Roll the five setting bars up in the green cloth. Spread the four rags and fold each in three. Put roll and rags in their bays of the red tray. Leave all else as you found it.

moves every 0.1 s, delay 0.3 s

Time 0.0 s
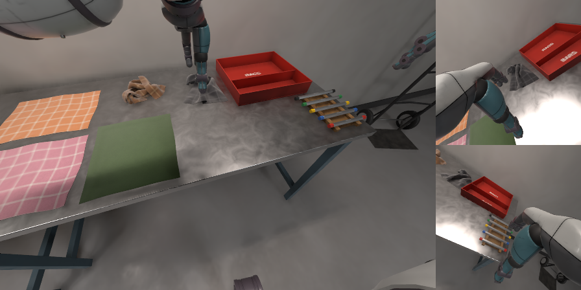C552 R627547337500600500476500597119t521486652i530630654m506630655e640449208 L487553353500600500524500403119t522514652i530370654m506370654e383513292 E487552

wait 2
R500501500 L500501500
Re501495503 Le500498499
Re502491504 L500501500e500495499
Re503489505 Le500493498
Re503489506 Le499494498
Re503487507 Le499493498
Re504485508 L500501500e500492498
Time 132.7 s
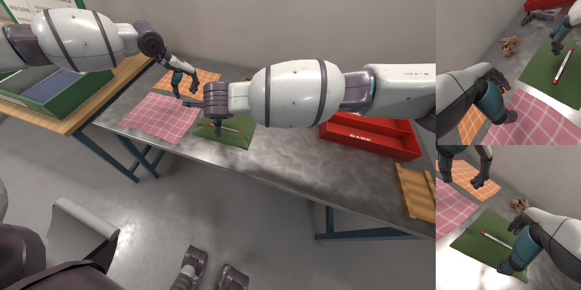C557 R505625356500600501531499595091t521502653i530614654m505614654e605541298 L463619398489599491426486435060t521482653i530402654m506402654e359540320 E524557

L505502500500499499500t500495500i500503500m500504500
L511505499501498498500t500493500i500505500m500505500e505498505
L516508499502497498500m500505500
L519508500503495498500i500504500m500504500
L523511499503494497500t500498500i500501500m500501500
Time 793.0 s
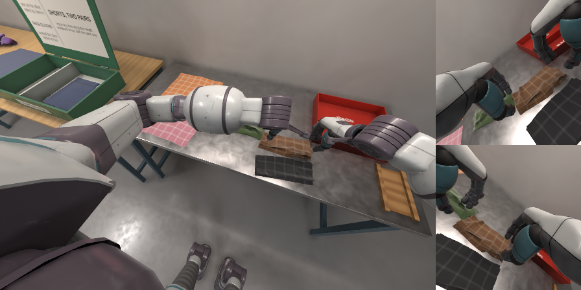C557 R599630335501600505514495599030t521533653i530583654m506584655e661565211 L557630349502600505455506411031t521467653i530417655m506416655e432596345 E524557

hold
B501500503
B504501510
B509503521
B514505533
B519507545
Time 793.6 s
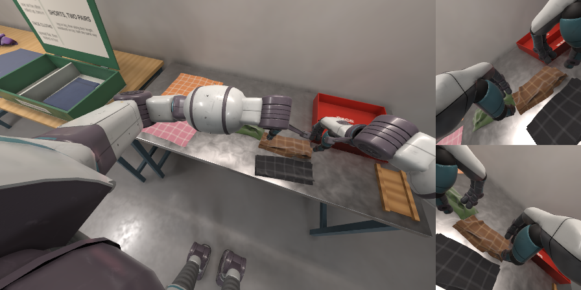C557 R599630335501600505514495599030t521533653i530583654m506584655e661565211 L557630349502600505455506411031t521467653i530417655m506416655e432596346 E524557

B523509554
B526510563
B529511570
R499500500 B531512575
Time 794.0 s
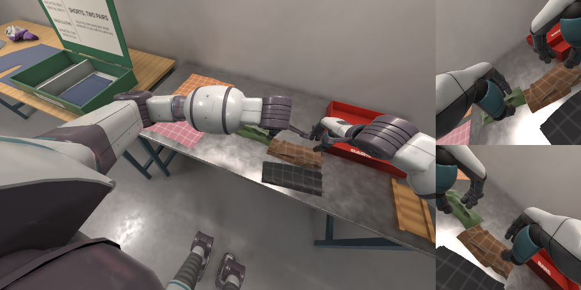C557 R599630336501600506514494599030t521533653i530583654m506584655e661565216 L557630349502600506455506411031t521467653i530417655m506416655e429596346 E524557

B532513579
B533514581
B534514582
R499499500500500500500 B533513581
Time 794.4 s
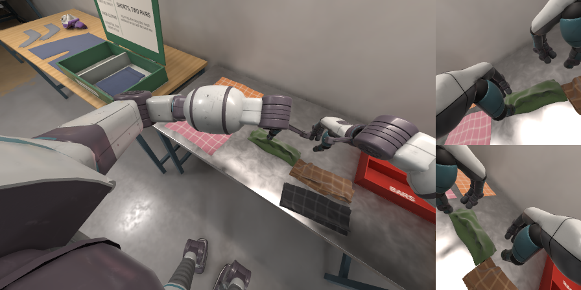C557 R599630336501600505514495599030t521533653i530583654m506584655e661565218 L557630349502600505455506411031t521467653i530417655m506416655e428596346 E524557

B532512578
B530512573
L500499499500500500500 B528511567
B524509559
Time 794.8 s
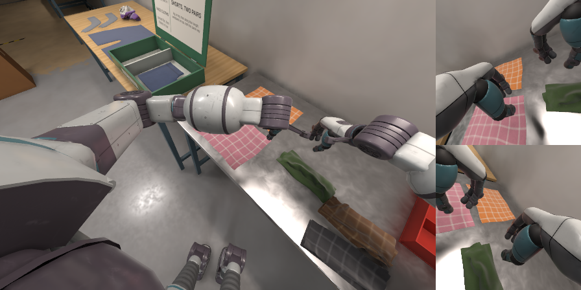C557 R599630335501600505514495599030t521533653i530583654m506584655e661565211 L557630349502600505455505411031t521467653i530417655m506416655e431596345 E524557

B520508550
B516506540
B512504529
B508502517
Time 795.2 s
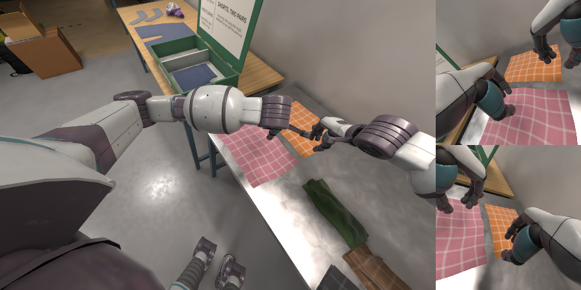C557 R599630335501600505514495599030t521533653i530583654m506584655e661565216 L557630349502600505455505411031t521467653i530417655m506416655e429596345 E524557

hold
hold
hold
hold
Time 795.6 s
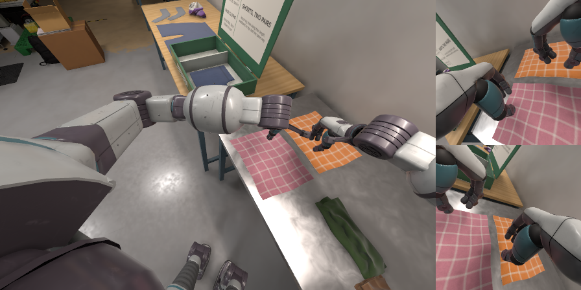C557 R599630335501600505514495599030t521533653i530583654m506584655e661565211 L557630349502600505455505411031t521467653i530417655m506416655e432596345 E524557

hold
L500501501
hold
hold
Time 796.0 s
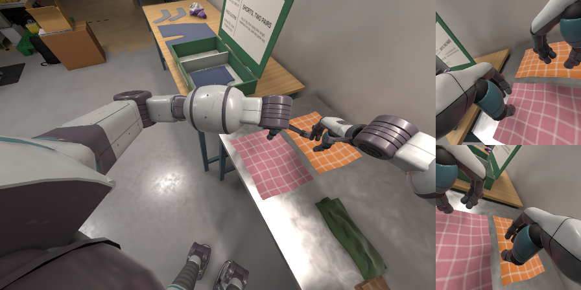C557 R599630336501600505514495599030t521533653i530583654m506584655e661565212 L557630349502600505455505411031t521467653i530417655m506416655e432596346 E524557

hold
E496499
E477498
E445496
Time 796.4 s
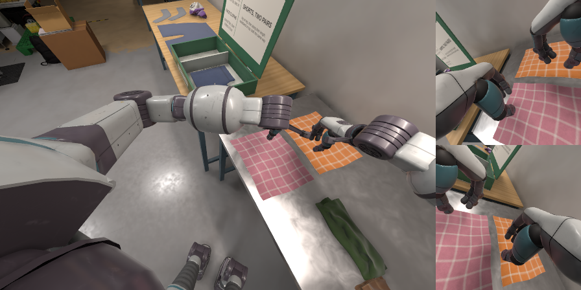C557 R599630335501600505514495599030t521533653i530583654m506584655e661565211 L557630349502600505455505411031t521467653i530417655m506416655e432596345 E524557

E412493
E389492
E384491
E398492
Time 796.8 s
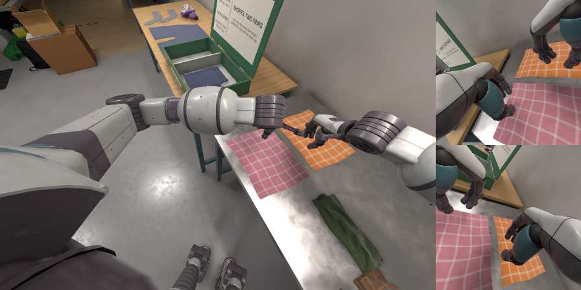C557 R590630343500600505506495600030t521533653i530583654m506584655e662565224 L548630353502600505462505408031t521467653i530417655m506416655e423596339 E520557

E429495
hold
hold
hold
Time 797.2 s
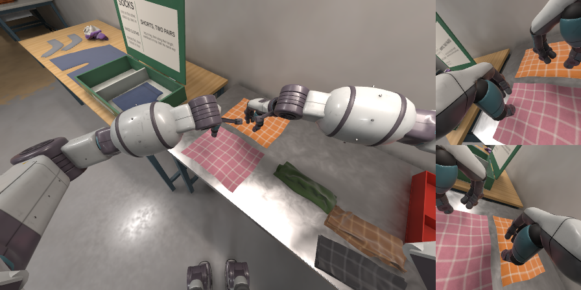C555 R539631368498600505466495594030t521533653i530583654m506584655e652566287 L496631361500600505502505400031t521467653i530417655m506416655e387597299 E496555

hold
hold
hold
R497502501500498500500t500499500 L499502498500498500500
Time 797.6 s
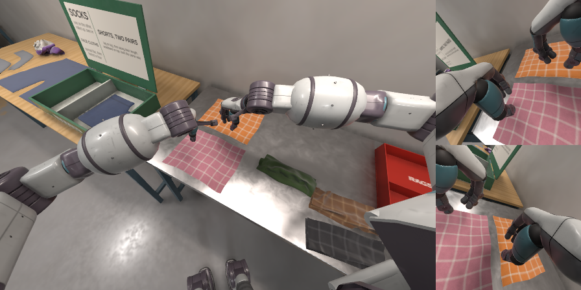C554 R513631373498600504449495586030t521533653i530583654m506584655e639566314 L472631358499600505520505402031t521467653i530417655m506416655e376597277 E486555

R493505501500495500500t500496500i500504500m500504500 L498504495500495500500t500504500i500496500m500496500
R490507501500493500500t500492500i500507500m500507500 L497507493500492500500t500507500i500493500m500493500
R488508502500491500500t500491500i500509500m500509500 L496508492499491500500t500510500i500491500m500491500
R486509503499490500500 L495510490499490500500
R485511503499489499500 L495510488499488500500
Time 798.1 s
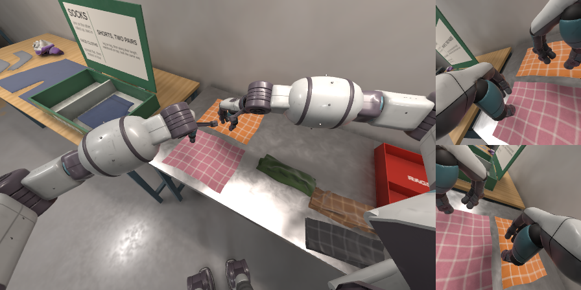C554 R511632373497600504445495584034t521531653i530585654m506585655e638567315 L471632356499600505525505403034t521469653i530415655m506415655e376598276 E486554

R484512503500488499500 L494511487499487500500
R482512503500487500500 L494512488499486500500e506511496
R483512503499487500500 L494513487499486500500e506511496
R482512503499487500500 L494513487499486500500e507512496
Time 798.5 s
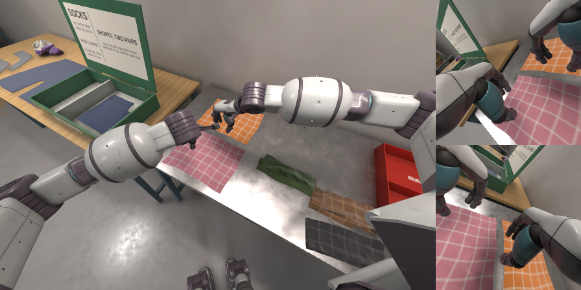C554 R505636374498600503433496574049t521523653i530593654m505593655e634568318 L469636352499600504540504408050t521477653i530407655m506407655e378603275 E486554

R482513502499487500500 L494513487499486500500
R482511503499487500500 L494511488499487501500
R484511503499488500500 L494511488499488501500e506510496
R485511503500489500500 L495511489499488500500e500497503
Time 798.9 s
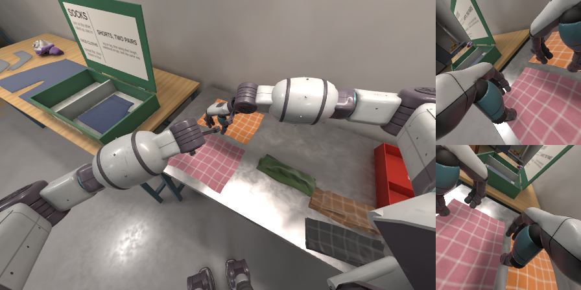C554 R498641375498600502422497562050t521523653i530593654m505593655e629570322 L467641347499600503555503417050t521477653i530407655m506407655e381608272 E486554

R487509502500490500500 L497509490499490500500e493478515
R488507502500491500500 L496507492499491500500e489465522
R491506502500494500500 L496506494499493500500e491471518
R494505501499496500500 L497505495499495500500e495482511
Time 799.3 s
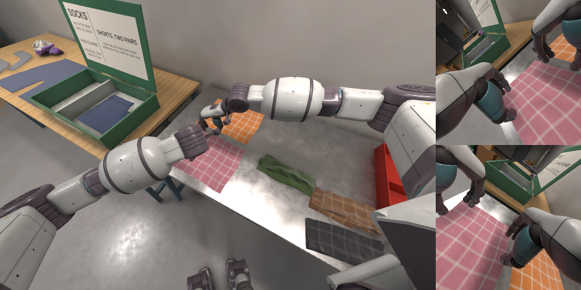C554 R491646376498600501411498546050t521523653i530593654m505593655e622571327 L465646341499600502571502430050t521477653i530407655m506407655e383611271 E486554

R497503500499497500500 L499502497e499492506
hold
hold
hold
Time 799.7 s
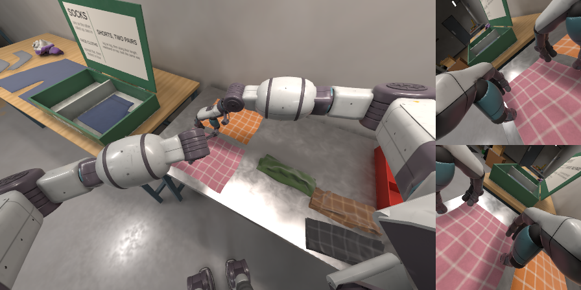C554 R487648377498600500408498538050t521523653i530593654m505593655e618571329 L463649339499600501577502437050t521478653i530407655m506407655e379600278 E486555

R498506502 L498506501500499500500
R495512504e493503503 L496512502
R492519505e489506504 L495518503500499500500
R490519506e488508504 L494519505
R492521505e489511503 L495521503500499500500
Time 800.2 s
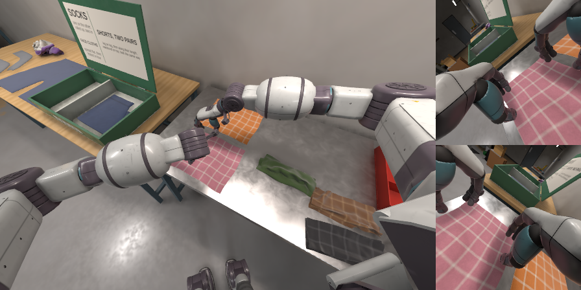C554 R487649377498600500407498537050t521523653i530593654m505593655e617571330 L463649339499600501578502437050t521478653i530407655m506407655e379599278 E486555

R495519504e492510502 L496519502
R498515502 L498514501
R500512500 L499511500
R500509500 L500509500
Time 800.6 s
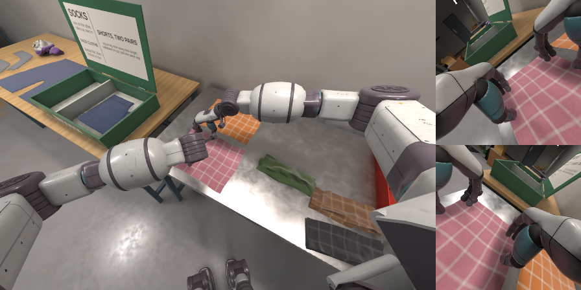C554 R484657379498600500407499537050t521523653i530593654m505593655e613575332 L461657340498600501578502438050t521478653i530407655m506407655e379602276 E486554

R500509500 L500509500
R500507500 L500507500
R500505500 L500505500
R500504499 L500503500
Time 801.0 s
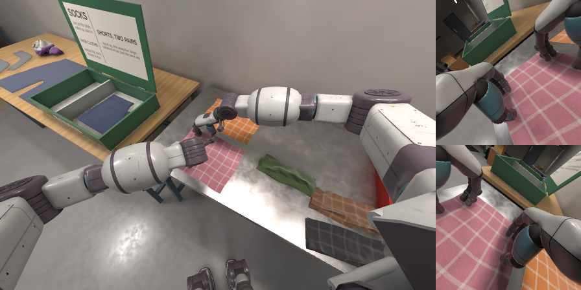C554 R483662380498600500407498537050t521523653i530593654m505593655e611577332 L460662341498600501579502438050t521478653i530407655m506407655e379604274 E486554

Lt501500500
R500504500t501500500
Rt501502500i500499500m500498500 Lt501498500i500502500m500502500
Rt501504500m500499500 Lt501496500
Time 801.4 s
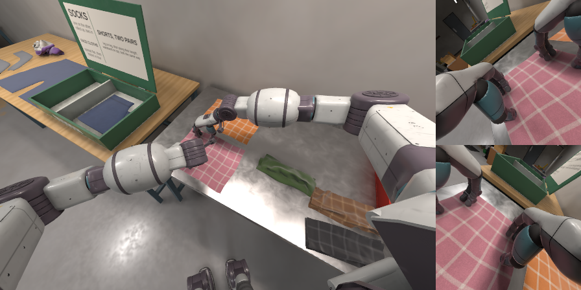C554 R483664380499600500407498537050t521523653i530593654m505593655e610578332 L460664341499600501579502438050t521477653i530407655m506407655e379604274 E486554

Rt501509499i500495499m500498499 Lt501490499i500506499m500503499
Rt502514498i500493499m500497499 Lt502484498i500509499m500505499
Rt502518497i500490499m500495499 Lt502482497i500511498m500506498
Rt502521496i500488498m500493499 Lt501485497i500510498m500506499
R500503500t501513497m500494499 Lt500494499i500506499m500505500
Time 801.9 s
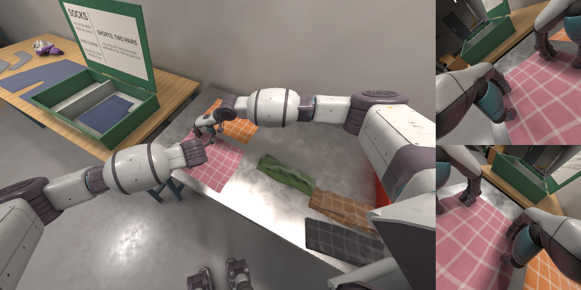C554 R483664380499600500407499537047t521524653i530592654m506592654e610578332 L460664341499600501579501438045t521474653i530409654m506409654e379604274 E486554

Rt500503500i500496500m500496500 Lt499501501i500501501
Rt499496502i500501501m500498501 Lt499505502i500498501
Rt499494502i500503501 Lt499514503i500491502m500496501
Rt499493502i500504501m500501501 Li500489502m500495501
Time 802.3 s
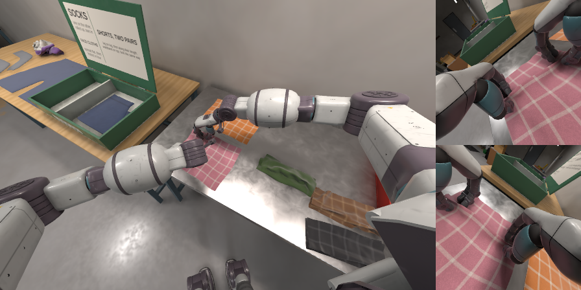C554 R483664380498600500407498537015t523546649i530579652m506584653e610578332 L460665341499600501579502438018t523456650i530421652m506416653e379604274 E486555

Rt499490502i500506501m500503501 Lt499513502i500490502m500496501
Rt499488502i500507501m500504501 Lt499510501i500494501
Rt499488502i500506501m500504501 Lt499508501
Rt500489502i500504501m500503501 Lt500506501
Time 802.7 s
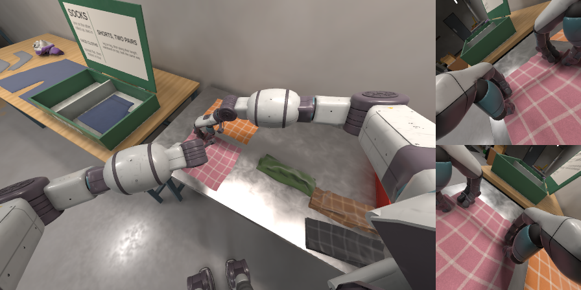C554 R483664380498600501407498537019t522542651i530580653m506583653e610578332 L460664341498600501579502438031t522465652i530414654m506414654e379604274 E486554

Ri500500501m500500501 Lt500500501i500502500m500502500
Lt500496500i500504499m500501500
Rt500502500i500499500m500499500 Lt501486498i500510498m500504499
Rt500508499i500497499m500498499 Lt502477494i500515496m500507498
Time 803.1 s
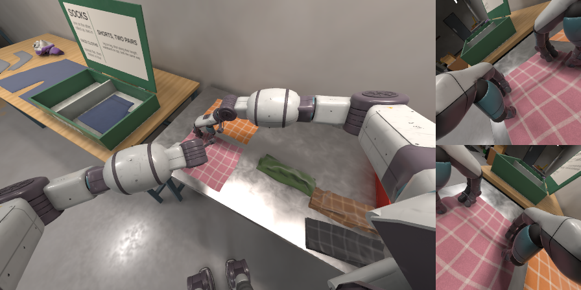C554 R483664380498600501407498537032t522534652i530587654m506586654e610578332 L460664341499600501579502438041t521472653i530410655m506413654e379604274 E486554

Rt500511498i500495499m500497499 Lt502473492i500517496m500509497
Rt501517496i500491498m500495498 Lt502480494i500513497m500508498
Rt501517495i500490497m500494498 Lt500493498i500506499
Rt501511497 Lt499502502i500501501m500502501
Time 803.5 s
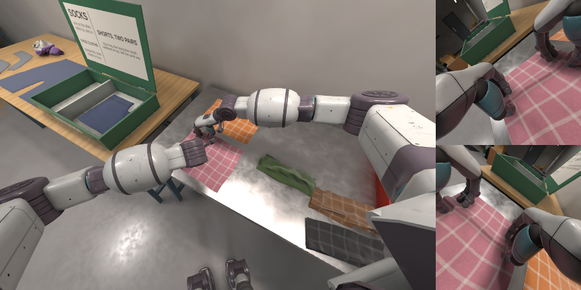C554 R483664380498600500407498537033t522532653i530586655m506586655e610578332 L460664341499600501579501438023t522461652i530419653m506417654e379604274 E486554

Rt500502500i500498500m500498500 Lt499506503i500499501m500500501
Lt499507503i500498501
Rm500500501 Lt499507502i500496501m500498501
Rt499498501m500499501 Lt499510503i500494502m500497502
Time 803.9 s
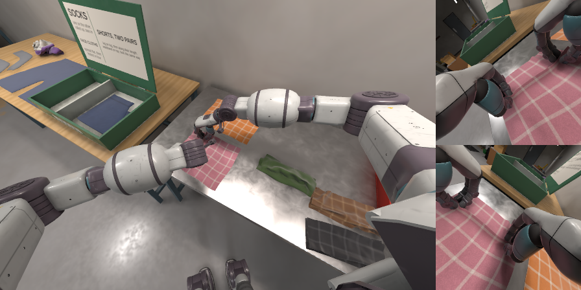C554 R483665380498600500407498537006t523550648i530575652m506579652e611578331 L460665341498600501579502438001t523447648i530428652m506424652e379604274 E486555

Rt499496502i500502501 Lt499511503i500493502m500495502
Rt499495502i500503501m500500501 Lt500511502
Rt499495502 Lt500509502i500496501m500497501
Ri500503501 Lt500508501i500497501m500498500
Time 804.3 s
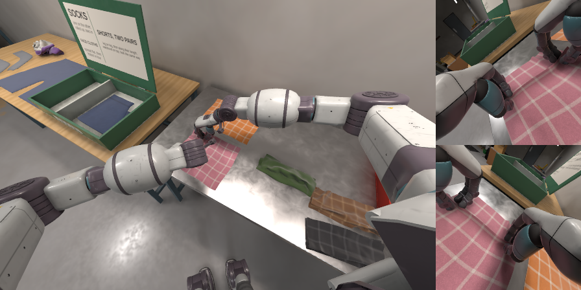C554 R483664380498600501407498537008t523549650i530575652m506578653e610578332 L460664341498600501579502438011t522455651i530425653m506423653e379604274 E486554

Rt500495502m500501501 Lt500507501
Ri500502501 Lt500502501i500501500m500502500
Rt500495501 Lt500497500i500503500m500502500
Rt500494501i500500501 Lt501489498i500507498m500504499
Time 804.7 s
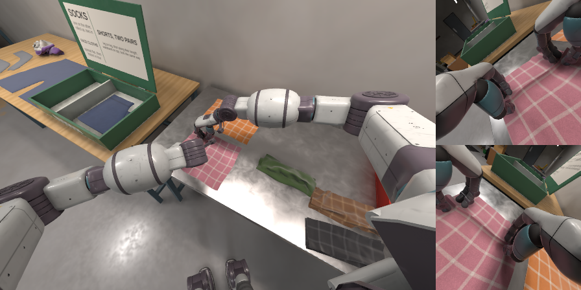C554 R483664380498600501407498537012t522545651i530578653m506578653e610578332 L460664341498600501579502438024t522463653i530419655m506419655e379604274 E486554

Rt500493501 Lt501482495i500511497m500505498
Rt500497501i500501500m500499500 Lt502480494i500511496m500506497
Rt500497501i500501500m500501500 Lt501484495i500510497m500506498
Rt500504499i500497499m500499499 Lt501492497i500505498
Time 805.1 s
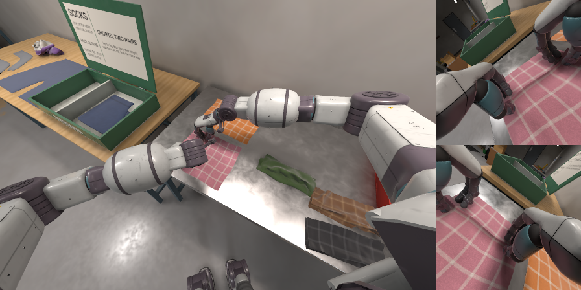C554 R483664380498600501407498537015t522543652i530579654m506578654e610578332 L460664341499600501579502438021t522463653i530422655m506420654e379604274 E486554

Rt501511497i500492498m500497499 Lt501494498i499505499m500502500
Rt502518494i500487496m500494498 Lt501493498i499506498m500502500
Rt503525490i499484494m500491497 Lt501492498i499507498m500502500
Ri499487495 Lt501493498i500507498
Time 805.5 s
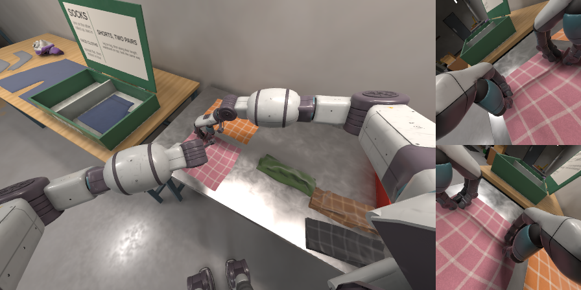C554 R483664380498600500407498537017t522541652i530578654m506579654e610578332 L460665341498600501579502438000t522448649i530430652m506427652e379604274 E486554

Rt502518493m500495499 Lt502491497i500509497m500503499
Rt502519492i500487495 Lt502488496i500511497m500504499
Rt503520492i500485495m501496499 Lt502485494i500513495m500505498
Rt503520491m501495498 Lt503480492i500516494m500506498
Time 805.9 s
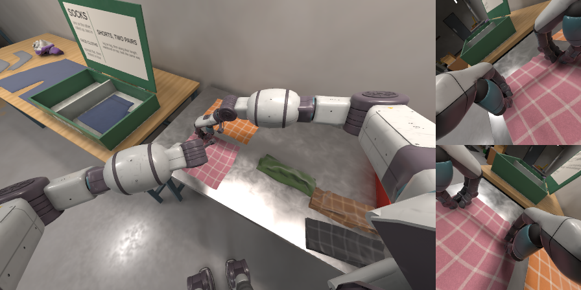C554 R483665380498600500407498537000t523552649i529571652m506571651e610578331 L460664341498600501579502438000t522447650i529429653m506428652e379604274 E486554

Ri500484494 Lt503479491i499517493m500507498
Rt502521491i500483494m500495498
L500501500t503478490i499518493
Lm501506498
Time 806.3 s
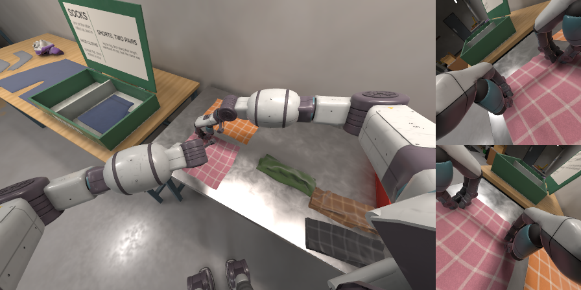C554 R483664380498600500407498537000t523553650i529571653m506569652e610578332 L460664341498600501579502438000t522447650i531430653m506431652e379604274 E486554

Rt502522490i499483493m500495498 Li500519493
Rm500494498 Lt503477490
Lm500506497
Li498519492m500507497
Rt503523490i499482493 Lt503476489
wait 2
R502501499m501494498 L501500499i500520492
R503499498500501500500t503524490 L502498498
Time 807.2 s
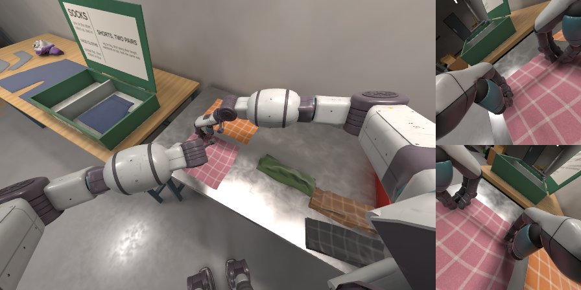C554 R483664380498600501407498537000t522553650i530570653m506568652e610578332 L460664341498600501579502438000t522447651i530430654m506433652e379604274 E486554

R504496498 L504496498500501500500
R505493498500501500500i499481492 L505493498e500496504
R506491497t503524489m500493497 L506492497500501500500
R506491496500501500500i499480492 L506491496
R507490495 L507490495
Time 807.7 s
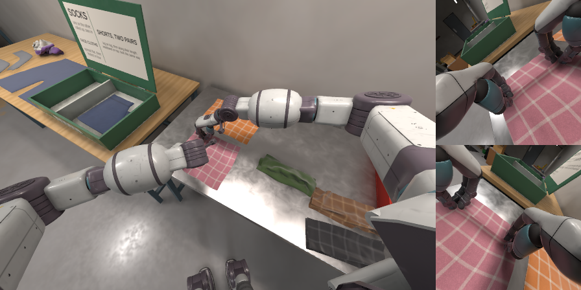C554 R484664379498600501408498538000t522553651i530571654m506568653e612578331 L461663340498600501578502438000t522447651i530431654m506433652e379604274 E486555

R509488495 L508488495
R511486494t503525489m500493497 L511486494
R512485493 L512484492e506493512
R513484492 L514484491e504476523
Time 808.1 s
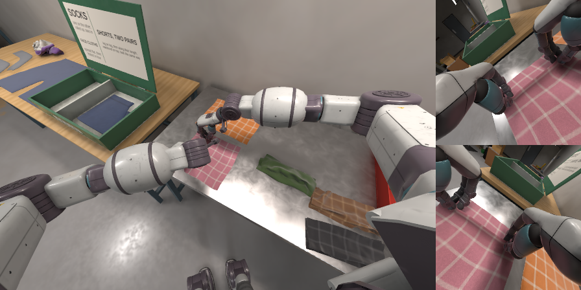C554 R486660378498600501408498539000t522553651i530570654m506568653e615576329 L463660339498600501578502437000t522447651i530431654m506433652e380604276 E486554

R514484492i499480492m501492497 L514484492e504464531
R514486492 L514486492e506464531
R514490492m501492496 L514488491e508468527
R514491492t503526488i498480491 L514490491e510471525
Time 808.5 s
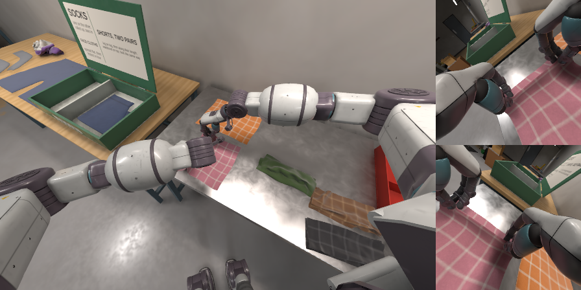C554 R491653375498600501408498539000t522553651i530570654m505568653e621573327 L469653335499600502578502437000t522447651i530431654m506433652e382600281 E486554

R513492492500500501500 L514491492500500501500e513471525
R514495491501500502500 L514494491500500502500e517471526
R514495491501500503500 L514494491501500503500e520469527
R515496492501500504500i496481492 L514496491502500503500e523470526
